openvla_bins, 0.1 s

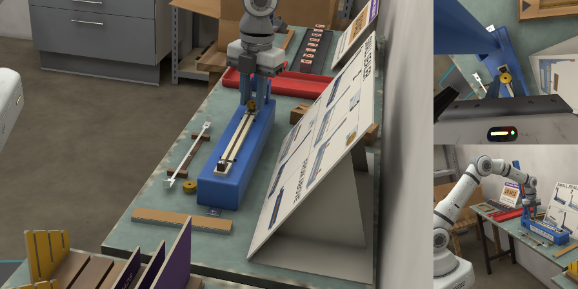R 75 -92 1239, -4 88 48, 85 29 -45, 25. Base. Camera 592, 4 -88 -47

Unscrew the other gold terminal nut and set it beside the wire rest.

129 128 128 130 90 108 45 128 128 128
